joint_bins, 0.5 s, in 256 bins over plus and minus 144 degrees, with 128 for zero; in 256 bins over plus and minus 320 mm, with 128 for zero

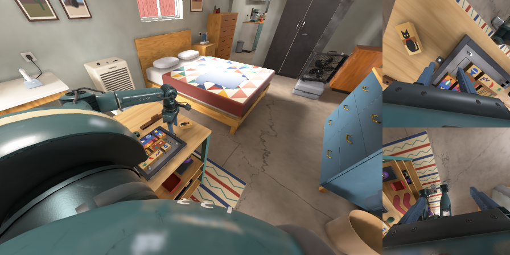R joints 113 58 -94 123 -71 97 -114, 356 -216 319, 0 0 -100, 0 -100 0, 110. L joints 43 73 -53 94 -103 82 -48, 420 448 89, 0 -1 -100, -91 -42 0, 54. Torso joints 420. Base. Head 39 44. Camera 93 52 572, 56 46 -69, 64 -77 0

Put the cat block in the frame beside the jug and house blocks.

128 128 128 128 128 128 128 255 138 113 128 103 122 132 137 124 128 128 128 128 128 128
